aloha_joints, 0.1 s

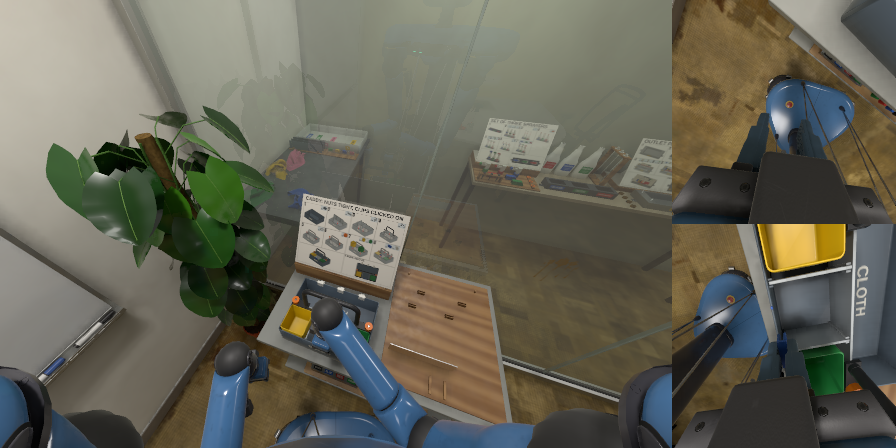R joints -43 1 114 -1 -112 -27, 348 29 187, 5 3 -100, 94 -34 3, 10. L joints 6 -29 129 0 -97 0, 268 234 132, 5 0 -100, 10 -100 0, 36. Torso joints 757. Base. Camera 112 0 936, 71 0 -71, 0 -100 0
[0.097, -0.502, 2.250, 0.001, -1.699, 0.000, 0.38, -0.745, 0.024, 1.984, -0.009, -1.947, -0.479, 0.10, 0.757, 0.000, 0.000, 0.000]

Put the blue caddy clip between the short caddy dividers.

[0.096, -0.501, 2.250, 0.001, -1.699, 0.001, 0.38, -0.778, 0.076, 1.906, -0.001, -1.939, -0.433, 0.00, 0.757, 0.000, 0.000, 0.000]
